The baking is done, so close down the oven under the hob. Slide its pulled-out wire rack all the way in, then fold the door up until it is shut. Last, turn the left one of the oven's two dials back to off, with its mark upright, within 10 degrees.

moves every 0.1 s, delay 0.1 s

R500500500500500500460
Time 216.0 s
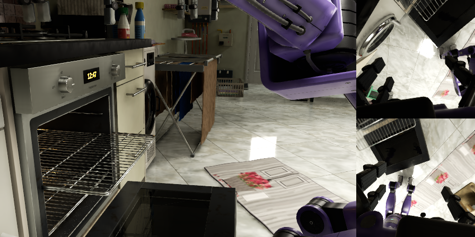C515 R519488521500600500568500573128e596456540 L455496396500600500568500573128e494472332

R500504500499500502460
R500510500496500504460
R500518500492500507500
R500527500489500510500
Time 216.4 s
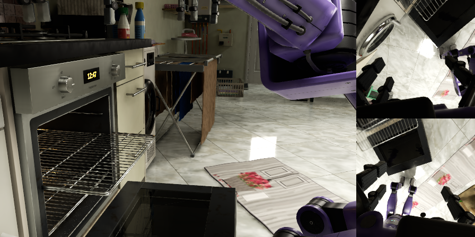C515 R519492521494600494568508573117e600459543 L455496396500600500568500573128e494472332

R499533500487501513460
R498535498486502514460
R498535497485502513460e535525513
R497536496485502513460
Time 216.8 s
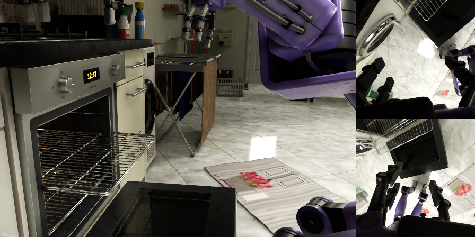C515 R518507520475594475565535567053e614471550 L455496396500600500568500573128e494472331

R495537494485503513460
R494538493485504512467
R493538492485505512500
R492538491485506512500
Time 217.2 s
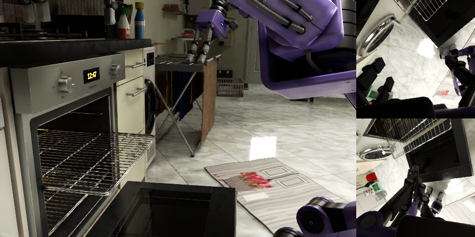C515 R515524517457580458560560553000e626482553 L455496396500600500568500573128e494472331

R490539490485506511500e517519503
R488541489485507511500
R487542487486509511500
R486543486487510510500
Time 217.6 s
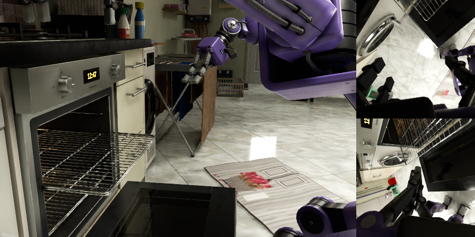C515 R510541512440561449553579532000e631492554 L455496396500600500568500573128e494473332

R483543484487511510500
R481544483488513509500
R479545483490515508500
R478544482492516508500
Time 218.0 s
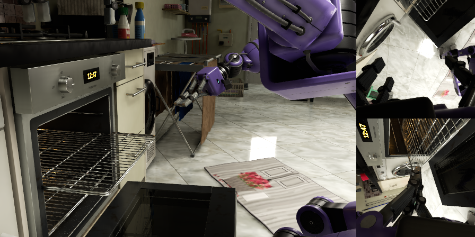C515 R502560505423543453545589508000e627507555 L455496396500600500568500573128e494473332

R477543482494517507500e468522500
R476541484496518506500e459519498
R476539487499519505500e454521495
R477536489501519505500e454526491
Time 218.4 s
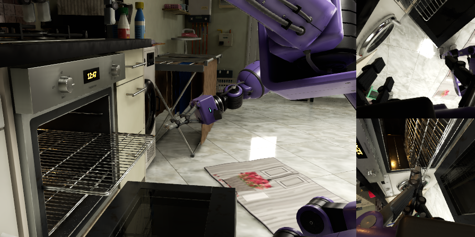C515 R492578498409532472536593491000e611517554 L455496396500600500568500573128e494473332

R478533492504519505500e456529487
R480530494506518504500
R481527495508517503500
R482525498509517503500
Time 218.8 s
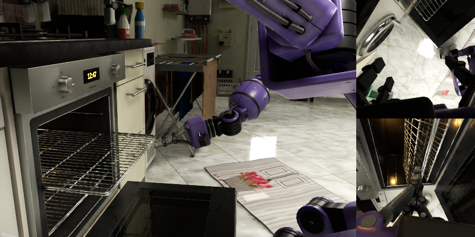C515 R483590496404527499527596490000e594531548 L455496396500600500568500573128e494472332

R486519499508515502500
R491513500506510501500
R494506500504506501500
hold
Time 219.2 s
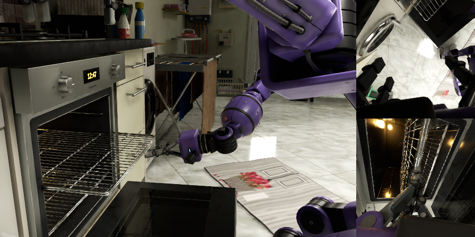C515 R479596496404523517523597495000e585540541 L455496396500600500568500573128e494472332

hold
R500500500
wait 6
R494500501
R487500502
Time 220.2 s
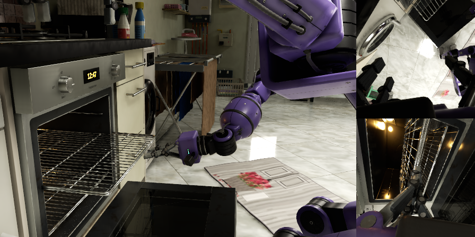C515 R478597496404523518523597495000e584540540 L455496396500600500568500573128e494472332

R478500504
R470500505
R462500507
R459500507
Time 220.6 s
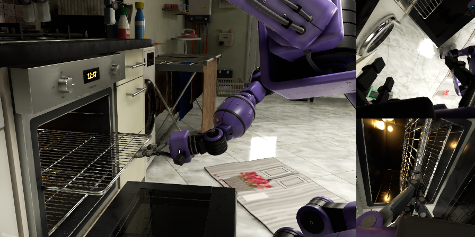C515 R467597498404523518523597495000e578540537 L455496396500600500568500573128e494472332

R457500508
R456500508
R456500508
R457500507
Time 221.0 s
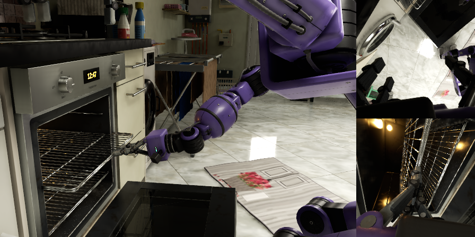C515 R448597502404523518523597496000e567540529 L455496396500600500568500573128e494472332

R458499507
R461500507
R471500506
R481500503
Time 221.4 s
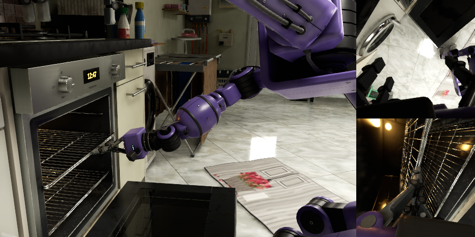C515 R430597505404523518523597495000e557541520 L455496396500600500568500573128e494472332

R487500502
R490500502
hold
hold
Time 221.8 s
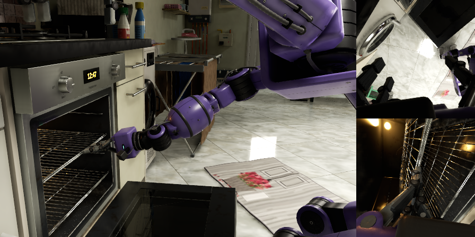C515 R426597505404524518523597495000e555541517 L455496396500600500568500573128e494472332

hold
hold
R504499500
R515499498
